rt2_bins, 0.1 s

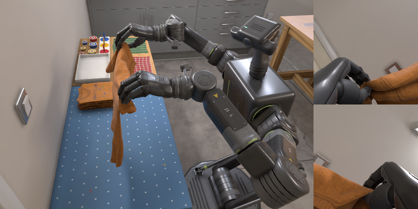R 561 -111 1268, 78 6 -62, 62 5 79, 0, tips 11 47 122, 17 55 125, 3 56 126, -12 49 122, -27 51 110. L 560 177 1267, 78 -7 -62, -62 5 -79, 0, tips 15 -45 122, 21 -59 126, 4 -58 124, -12 -52 122, -28 -55 109. Base. Camera 565 726 1714, -13 -74 -66, -99 16 2

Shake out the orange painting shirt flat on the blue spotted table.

0 134 128 140 128 128 128 255 128 128 128 128 128 128 128 128 128 128 128 128 128 128 128 134 128 140 128 128 128 255 128 128 128 128 128 128 128 128 128 128 128 128 128 128 128 128 128 128
